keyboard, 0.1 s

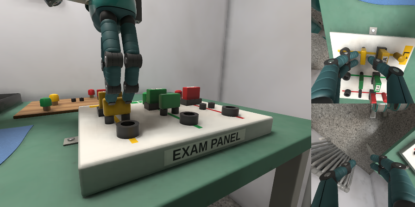R 379 -57 162, -2 100 0, -97 -2 26, 34, tips 0 -26 145, 12 25 146, -12 25 147. L -59 26 217, 1 100 -2, -48 2 88, 22, tips 0 20 145, 12 -19 147, -12 -19 147. Base. Head 14 12. Camera 104, 0 20 98, 100 0 0

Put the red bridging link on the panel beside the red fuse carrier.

L> a3 r10 w8 x1
